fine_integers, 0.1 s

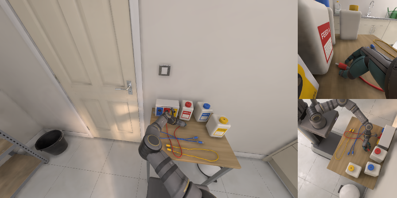R 588 -42 12, 57 -30 -76, -46 -89 0, 17, tips 13 19 104, 13 60 105, 5 36 63. Base. Camera 25 170 699, 78 10 -62, 13 -99 0
58802,-4161,1187,27258,-6679,9982,1684,1263,1857,10407,1293,5990,10539,529,3611,6271,0,0,0

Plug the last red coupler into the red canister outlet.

58839,-4136,1137,27270,-6678,9994,1331,1274,2160,10405,1294,5591,10538,526,3612,6282,24,-5,-5
